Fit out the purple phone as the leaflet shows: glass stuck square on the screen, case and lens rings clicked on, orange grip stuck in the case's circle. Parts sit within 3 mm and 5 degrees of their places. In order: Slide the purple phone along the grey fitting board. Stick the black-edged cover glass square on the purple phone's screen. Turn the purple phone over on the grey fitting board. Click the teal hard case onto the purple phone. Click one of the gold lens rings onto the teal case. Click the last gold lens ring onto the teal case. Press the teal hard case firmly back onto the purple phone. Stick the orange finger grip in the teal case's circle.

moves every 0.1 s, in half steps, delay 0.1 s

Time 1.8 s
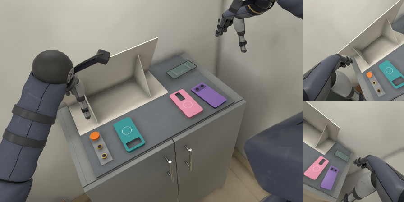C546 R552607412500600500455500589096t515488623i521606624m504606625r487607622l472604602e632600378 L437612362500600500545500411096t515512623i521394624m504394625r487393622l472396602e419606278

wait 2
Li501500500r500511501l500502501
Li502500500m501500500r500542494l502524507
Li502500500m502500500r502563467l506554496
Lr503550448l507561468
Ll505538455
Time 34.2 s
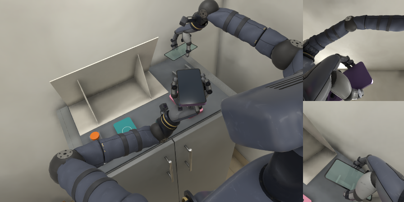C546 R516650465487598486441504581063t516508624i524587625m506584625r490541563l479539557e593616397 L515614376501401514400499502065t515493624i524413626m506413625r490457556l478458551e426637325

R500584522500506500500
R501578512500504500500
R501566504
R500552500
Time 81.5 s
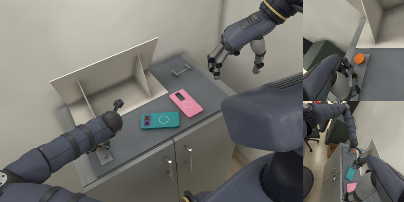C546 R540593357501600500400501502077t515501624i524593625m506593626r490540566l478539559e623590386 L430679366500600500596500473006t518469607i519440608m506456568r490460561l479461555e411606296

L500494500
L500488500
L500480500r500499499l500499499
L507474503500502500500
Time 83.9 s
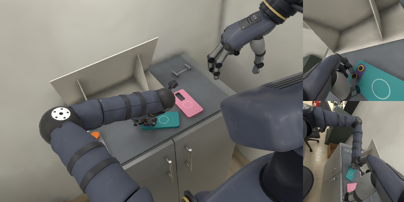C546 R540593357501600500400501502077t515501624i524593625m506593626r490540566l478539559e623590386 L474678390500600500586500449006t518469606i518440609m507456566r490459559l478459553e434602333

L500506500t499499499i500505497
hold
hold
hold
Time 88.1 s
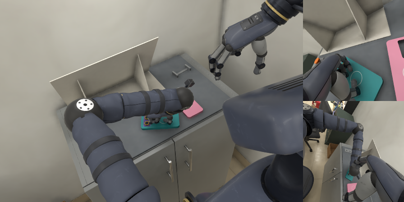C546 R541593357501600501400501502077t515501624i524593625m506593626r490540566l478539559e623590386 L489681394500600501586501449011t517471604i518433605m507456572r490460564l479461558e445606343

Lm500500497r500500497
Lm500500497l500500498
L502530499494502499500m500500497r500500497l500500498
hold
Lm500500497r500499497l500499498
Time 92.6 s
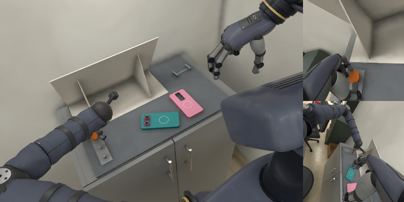C546 R540593358501600500400501502077t515501624i524593625m506593626r490540566l478539559e623590386 L424678378501600500592499460020t516479606i518432607m506456572r490460564l479461558e412607298

Lt500498500i500501500m500500501r500500501l500500501
Lt500498499i500502499m500500497r500500497l501500498
Lt500497499i500504499
Lm500500497r500500497l501500497
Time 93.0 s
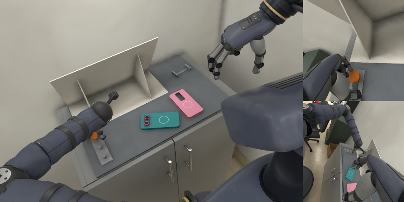C546 R540593357501600500400501502077t515501624i524593625m506593626r490540566l478539559e623590386 L424678378501600500592499460019t517477607i517431607m506456572r490460564l479461558e412607298

Lm500500497r500500497
Lm500500497l500500498
L500502500m500500497r500499498l500499498
L500496500
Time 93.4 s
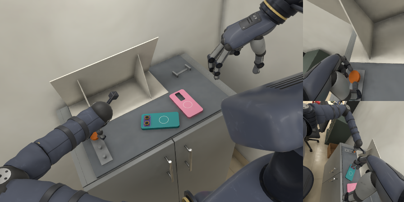C546 R540593357501600500400501502077t515501624i524593625m506593626r490540566l478539559e623590386 L424678378501600500592499460018t517477607i517431607m506456568r490460561l479461555e412607298

L500488500
L500480500m500500499r500499499l500499499
L507474500
L539472508500502500500e511480519
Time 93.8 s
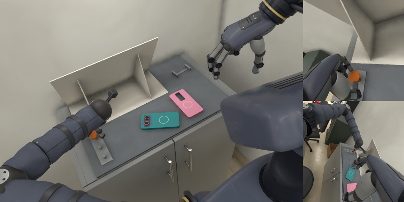C546 R540593358501600500400501502077t515501624i524593625m506593626r490540566l478539559e623590386 L424675378501600500592499460018t517477607i517431608m506456567r490459560l478460554e412606298

L574474518500504500500e520474544
L592482523501504502500e527476559
L598490524500506500500
L597496522500506500500
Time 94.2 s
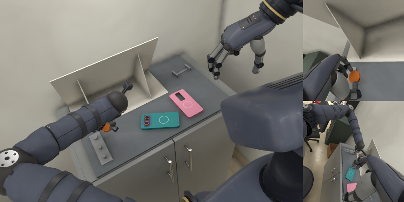C546 R540593358501600500400501502077t515501624i524593625m506593626r490540566l478539559e623590386 L440670382500600500590500457018t517477607i517431608m506456566r490459559l478459554e415602306

L595498521500506500500
L595500521e547490570
L595500523500504500500e554488570
L595502523500506500500e556494566
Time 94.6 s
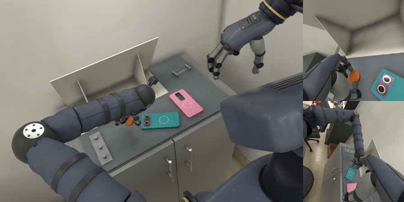C546 R540593357501600501400501502077t515501624i524593625m506593626r490540566l478539559e623590386 L461670387500600500589500454018t517477607i517431608m506456566r490459559l478459554e424600321

L595504521499506498500e559500564
L595508521499506498500e563504562
L590512519502506499500e561508555
L570518516
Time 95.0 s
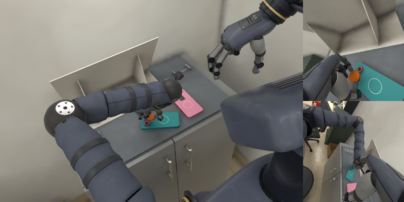C546 R540593358501600500400501502077t515501624i524593625m506593626r490540566l478539559e623590386 L482671392500600500587500450018t517477607i517431608m506456566r490459559l478459554e437599336

L548520511500502500500
L523512506500502500500
hold
hold
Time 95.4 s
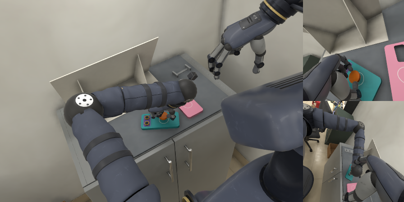C546 R540593358501600500400501502077t515501624i524593625m506593626r490540566l478539559e623590386 L491674394500600500586500449018t517477607i517431608m506456566r490459559l478459554e446602343

hold
L501508497503500501500t499498498
L501516497504500499500
L500518500504500499500
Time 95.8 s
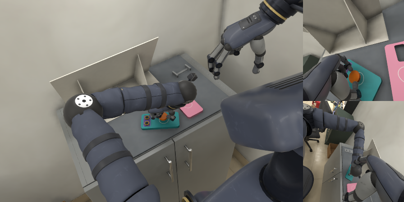C546 R540593358501600500400501502077t515501624i524593625m506593626r490540566l478539559e623590386 L491675394500600501586501449018t517477607i517431608m506456566r490459559l478459554e446602343

L500514500
L500510500
L500506500
L500504500
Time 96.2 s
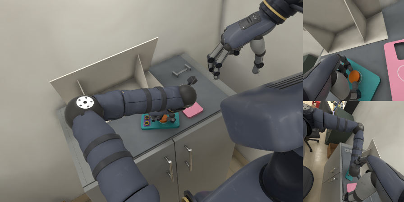C546 R540593358501600500400501502077t515501624i524593625m506593626r490540566l478539559e623590386 L491678394500600503586501449018t516477606i517431608m506456566r490459559l478459554e446604343

hold
hold
hold
L500502500t499496499i502507497m500499499r500499499
L500504500t499495498i502508496m500499498r500499498l500500498
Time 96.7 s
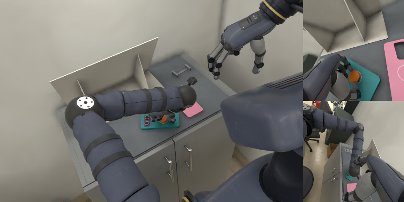C546 R540593358501600500400501502077t515501624i524593625m506593626r490540566l478539559e623590386 L491679394500600503586501449018t516477606i517431608m506456566r490459559l478459554e446605343

L500508500r500499498l500499498
L500508500i501508497m500500498r500499498
L500508500l500499499
hold
L500510500
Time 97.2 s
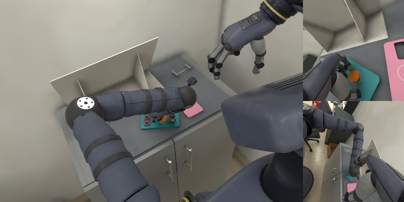C546 R540593357501600501400501502077t515501624i524593625m506593626r490540566l478539559e623590386 L491679394500600503586502449019t516477606i517431607m506455563r490457557l478458551e446605343

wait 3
L500504500
L499502498t499496499i501506498r500500499
L500500500t500499499i501502499
L500498500t500501500i500499500r500500501
L500490500t500502500i500498500r500500501
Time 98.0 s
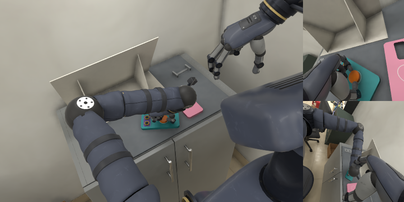C546 R540593358501600500400501502077t515501624i524593625m506593626r490540566l478539559e623590386 L491679394500600503586501449019t516477606i517431607m506455563r490457556l478458551e446605343

L500478500t499504500i499496500
L499466498t499505500i499493500m500501504r500501502l501502502
L499458498t500503500i499496500m500501507r500503504l500501503
L494448492t500506503i499493503m500501507r500503504l501502505
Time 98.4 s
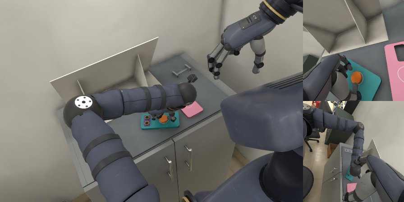C546 R540593358501600500400501502077t515501624i524593625m506593626r490540566l478539559e623590386 L491674394500600503586501449024t516481606i517427607m506456564r490457557l478459552e445603342

L487442484t500504502i499496502m500500506r500503504l500501504e486464478
L480442477t499507507i499493507m500500504r500500502e478462471
L476446471t499504505r500500502l500500502e476468468
L473450467t500507510i500494509r500500502
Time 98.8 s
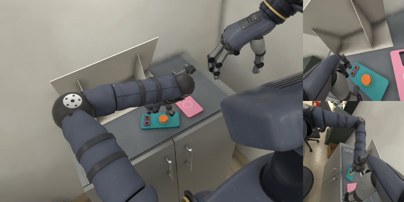C546 R540593358501600500400501502077t515501624i524593625m506593626r490540566l478539559e623590386 L488662391500600503586501449033t516487610i515419611m506457573r490461562l478460557e442596338

L471452467t500503505i500497505l500500502
L469454465t500505508i500497509r500500502
L471458464i500498504r500499502l501501501
L476466471t501506505i500493504
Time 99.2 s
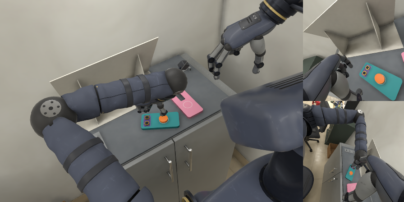C546 R540593358501600500400501502077t515501624i524593625m506593626r490540566l478539559e623590386 L482652383500600503586501448043t515493619i515413621m506457574r491461565l478460559e435590329

L481476479t502505502
L491488489t502505501i500496501
hold
Lt498501500
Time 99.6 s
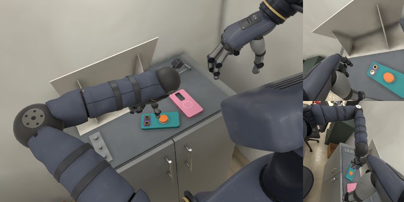C546 R540593357501600500400501502077t515501624i524593625m506593626r490540566l478539559e623590386 L478646378500600503586501448053t517499624i515406625m506457574r491460566l479461559e431588323

hold
hold
hold
hold
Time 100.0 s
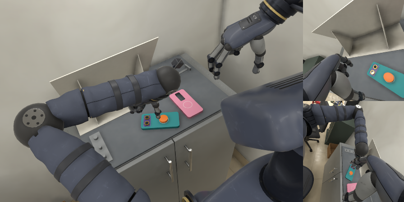C546 R540593358501600500400501502077t515501624i524593625m506593626r490540566l478539559e623590386 L478646378500600503586501449054t515500624i515406625m506457574r491460566l479461559e431588323

hold
hold
hold
hold
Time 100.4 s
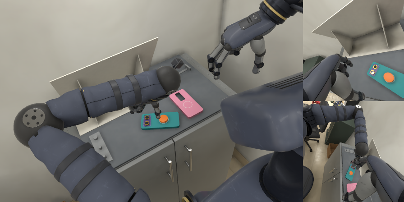C546 R540593358501600500400501502077t515501624i524593625m506593626r490540566l478539559e623590386 L478646378500600503586501449054t515500624i515406625m506457574r491460566l479461559e431588323

hold
hold
hold
hold
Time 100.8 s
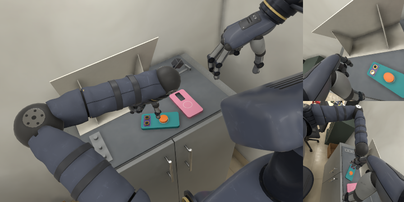C546 R540593358501600500400501502077t515501624i524593625m506593626r490540566l478539559e623590386 L478646378500600503586501449054t515500624i515406625m506457574r491460566l479461559e431588323

done
